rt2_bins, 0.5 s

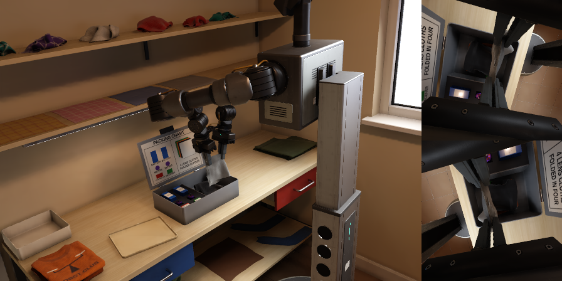R 432 53 983, 2 22 -98, 99 -12 -1, 7. L 443 138 983, -2 -20 -98, -99 12 0, 3. Base. Camera -684 1385 1746, 62 -70 -36, -77 -64 -7

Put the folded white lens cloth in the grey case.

0 137 134 76 127 125 128 243 136 134 77 129 126 128 242 128 128 128
